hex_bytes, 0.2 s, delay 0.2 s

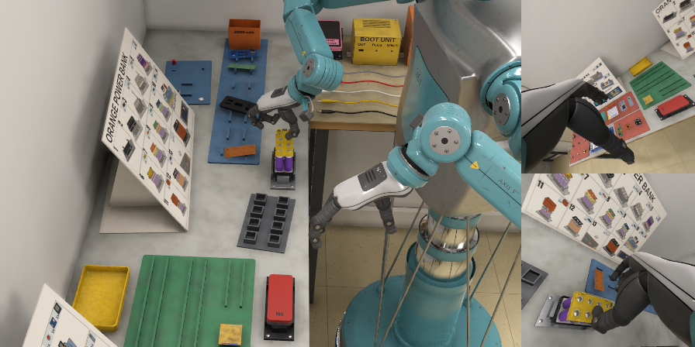R 40 1062 1309, 3 100 7, -91 0 42, 35, tips 16 11 115, 16 79 109, 7 43 74. L 150 818 770, 0 100 0, 99 0 16, 96, tips 15 12 123, 21 -106 124, 4 -106 125. Base. Camera 1997, 1 67 74, 100 -1 0

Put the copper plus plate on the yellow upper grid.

7FD87C8208117D99B8B0A8018047987FB8208067F38007FE800800800800800800000800800800800800800800800800800800800
